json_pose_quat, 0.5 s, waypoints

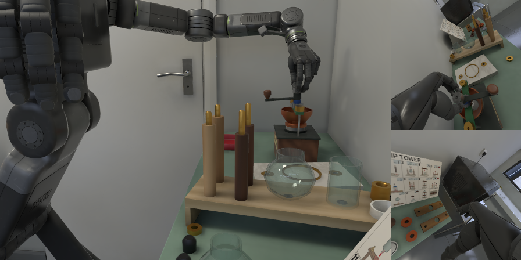R 288 -500 349, 0 0 -100, 50 -87 0, 96, tips 15 -12 123, 21 106 124, 4 106 125, -13 107 122, -28 104 102. L 588 281 227, -1 -1 -100, -28 96 -1, 20, tips 16 -30 124, 24 -65 125, 6 -64 124, -10 -43 56, -22 -42 51. Base. Camera 440 -759 377, -15 95 -26, 99 15 -3
{"right": {"position": [0.288, -0.500, 0.349], "rotation": [0.001, -0.966, -0.260, 0.001], "gripper": 0.096, "thumb": [0.015, -0.012, 0.123], "index": [0.021, 0.106, 0.124], "middle": [0.004, 0.106, 0.125], "ring": [-0.013, 0.107, 0.122], "little": [-0.028, 0.104, 0.102]}, "left": {"position": [0.588, 0.281, 0.227], "rotation": [0.004, 0.142, -0.990, 0.004], "gripper": 0.020, "thumb": [0.016, -0.030, 0.124], "index": [0.024, -0.065, 0.125], "middle": [0.006, -0.064, 0.124], "ring": [-0.010, -0.043, 0.056], "little": [-0.022, -0.042, 0.051]}, "base": [0.000, 0.000, 0.000]}

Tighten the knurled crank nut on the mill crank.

{"right": {"position": [0.289, -0.501, 0.348], "rotation": [0.002, -0.966, -0.260, 0.001]}, "left": {"position": [0.589, 0.280, 0.227], "rotation": [0.003, 0.002, -1.000, 0.004], "gripper": 0.024, "thumb": [0.016, -0.027, 0.124], "index": [0.024, -0.067, 0.125], "middle": [0.006, -0.066, 0.124], "ring": [-0.011, -0.042, 0.056], "little": [-0.021, -0.041, 0.051]}}
